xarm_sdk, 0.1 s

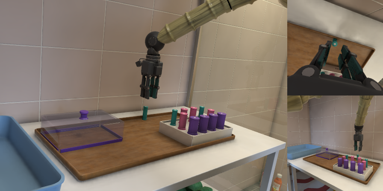R 872 -270 128, 0 0 -100, -12 -99 0, 32. Camera 96 612 372, 66 -72 -21, -72 -69 11
arm.set_servo_cartesian([872.4, -270.2, 128.0, 179.9, 0.0, -7.2])
arm.set_gripper_position(243)

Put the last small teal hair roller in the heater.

arm.set_servo_cartesian([879.9, -266.9, 111.0, 179.9, -0.6, -7.1])
